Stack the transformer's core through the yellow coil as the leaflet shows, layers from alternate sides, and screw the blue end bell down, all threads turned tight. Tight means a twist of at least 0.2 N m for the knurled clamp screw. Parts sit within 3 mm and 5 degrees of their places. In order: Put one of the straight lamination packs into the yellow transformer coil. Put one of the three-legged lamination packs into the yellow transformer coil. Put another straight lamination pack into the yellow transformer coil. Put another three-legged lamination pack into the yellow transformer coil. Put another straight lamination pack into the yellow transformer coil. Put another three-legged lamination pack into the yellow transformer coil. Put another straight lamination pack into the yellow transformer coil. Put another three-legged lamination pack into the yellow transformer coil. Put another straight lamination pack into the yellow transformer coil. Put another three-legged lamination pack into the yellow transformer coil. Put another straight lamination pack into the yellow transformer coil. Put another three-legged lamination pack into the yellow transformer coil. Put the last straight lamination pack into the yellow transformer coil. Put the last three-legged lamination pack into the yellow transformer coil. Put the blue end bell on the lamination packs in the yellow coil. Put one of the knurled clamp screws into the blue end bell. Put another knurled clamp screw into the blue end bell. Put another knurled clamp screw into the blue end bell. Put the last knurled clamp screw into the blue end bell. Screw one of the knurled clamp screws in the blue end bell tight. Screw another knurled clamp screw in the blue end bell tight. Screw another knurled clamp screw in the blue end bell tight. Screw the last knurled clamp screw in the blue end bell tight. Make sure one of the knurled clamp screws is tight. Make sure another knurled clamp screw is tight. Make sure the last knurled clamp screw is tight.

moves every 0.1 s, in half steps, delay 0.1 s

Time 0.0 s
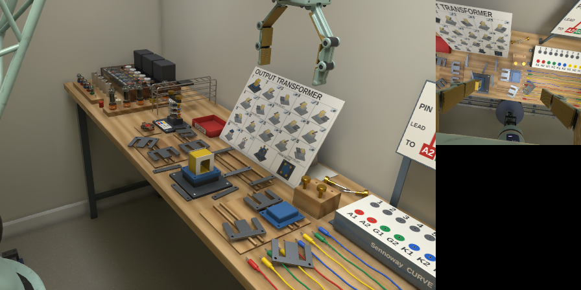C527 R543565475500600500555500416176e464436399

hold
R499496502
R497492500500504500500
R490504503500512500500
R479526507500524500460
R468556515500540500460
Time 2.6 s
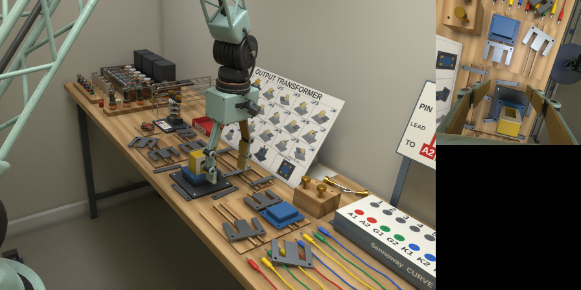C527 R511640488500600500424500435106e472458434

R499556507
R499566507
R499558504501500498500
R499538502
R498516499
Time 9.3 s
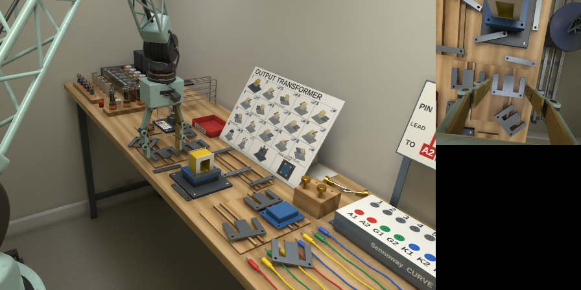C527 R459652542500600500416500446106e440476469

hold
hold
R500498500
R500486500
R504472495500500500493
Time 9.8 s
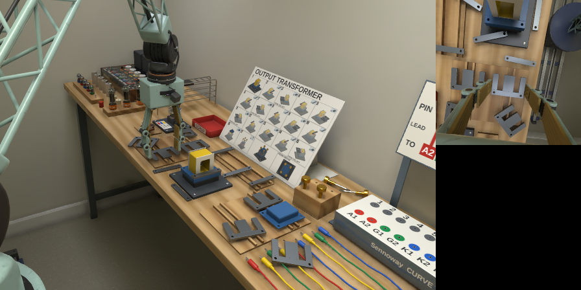C527 R459652542500600500416500446095e440476469

R520458480500500500504
R540454462
R564460441
R578474424
R579492425
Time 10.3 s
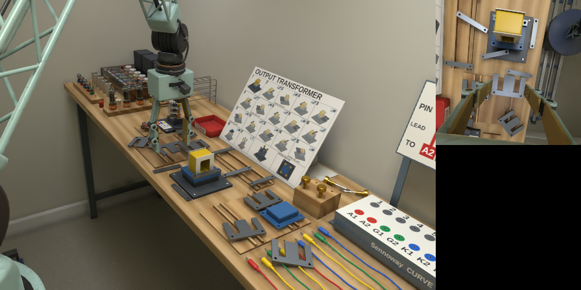C527 R469642532500600501416501445095e444468460

R566500435
R546508455
R527510473
R511508489
hold
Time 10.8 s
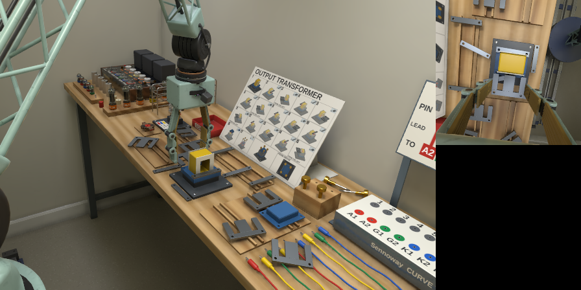C527 R482643519499600501416500446095e454464453

hold
hold
R502502497
R505504494
R506504492
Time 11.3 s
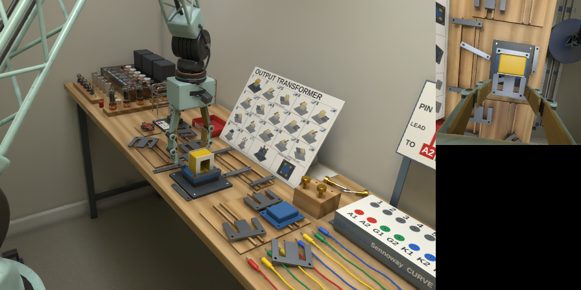C527 R482644519500600500416500446095e454465453

R506500489
R510498485
R514498478
R517500475
R517500472
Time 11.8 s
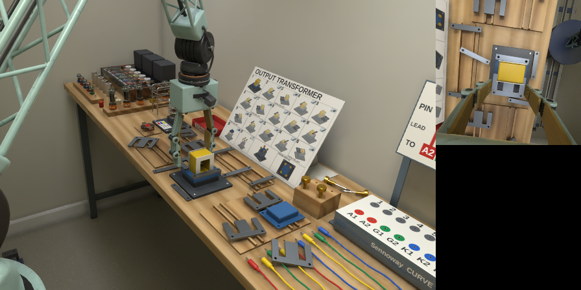C527 R485644514500600500416500446095e456464451

R518498471
R518498471
R514500478
R508500486
R505500494
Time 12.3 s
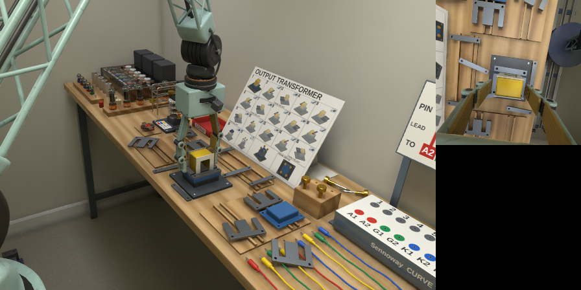C527 R489644508500600501416500446095e460462448

hold
hold
hold
R498500499500500500510
hold
R500498500
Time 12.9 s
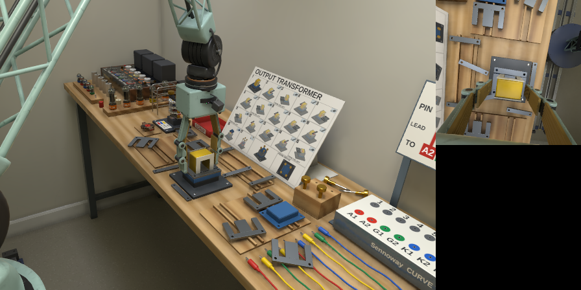C527 R490645507500600500416500446095e460462448

hold
hold
R497492500
R492482504
R472480516500502500500
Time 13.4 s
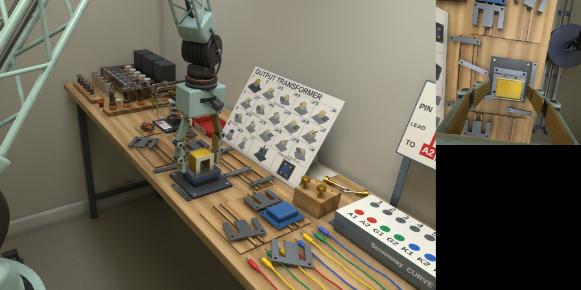C527 R490644507500600500416500446106e460462447

R449486529500504500500
R424498542500506500500
R412506548500506500500
R416518546500506500500
R430526537502506501500
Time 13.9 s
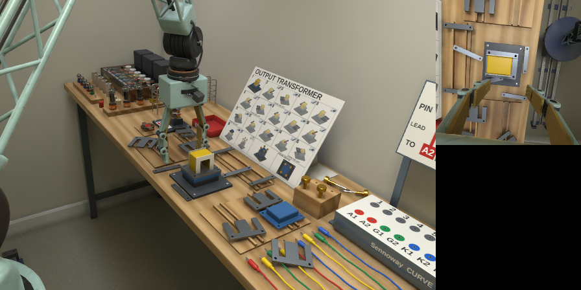C527 R477641514500600500414500449106e449461451

R456528524
R479526511
R495516503
hold
hold
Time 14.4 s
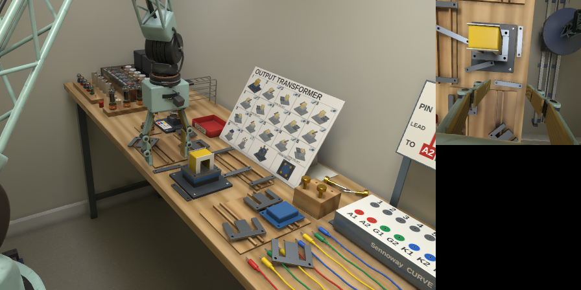C527 R464648521501600500413501451106e444465458

hold
hold
R500508500
R500518500
R500530500
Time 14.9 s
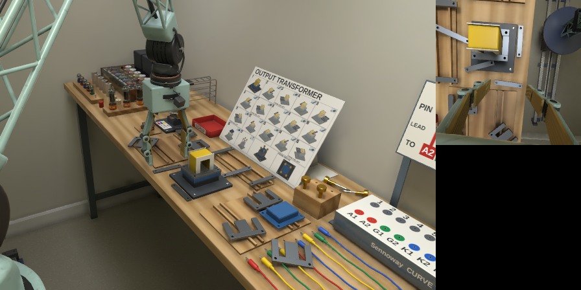C527 R464647521500600501413500451106e444465458

R500534500498502499500
R500530500
R499520502500500500500
R500508500
R500506500
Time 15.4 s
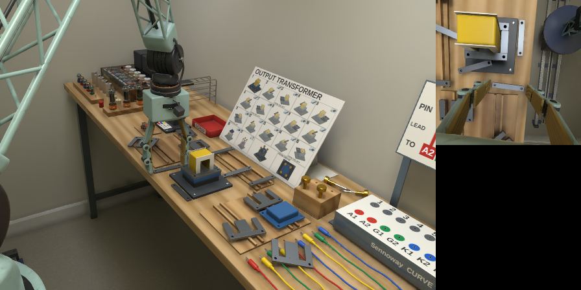C527 R464655521500600500412500452106e445470462

hold
hold
R500500500500500500484
hold
hold
